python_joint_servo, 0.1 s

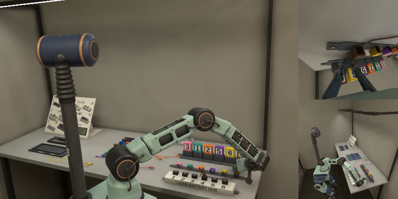R joints 28 66 -11 71 80 68 49, 693 -167 871, 57 62 -53, -74 68 0, 13. Torso joints 359. Base. Camera -668 -750 1644, 74 63 -26, 64 -77 -6
arm.servo_j([0.488, 1.158, -0.188, 1.231, 1.402, 1.180, 0.864])
arm.gripper.move(0.013)
torso.move(0.359)
base.move(0.000, 0.000, 0.000)

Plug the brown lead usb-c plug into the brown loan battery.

arm.servo_j([0.488, 1.159, -0.188, 1.231, 1.402, 1.179, 0.863])
arm.gripper.move(0.000)
